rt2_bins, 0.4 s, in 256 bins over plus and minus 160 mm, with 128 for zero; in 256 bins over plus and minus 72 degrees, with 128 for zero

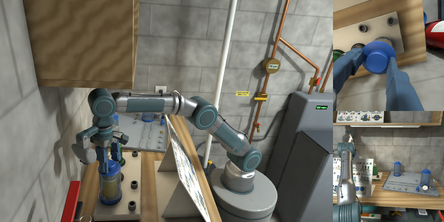R 470 508 189, 0 0 -100, 4 100 0, 53. Base. Camera 51 1014 720, 34 -84 -42, -91 -40 7

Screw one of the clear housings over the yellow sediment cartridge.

0 115 125 129 128 128 197 105 128 128 128
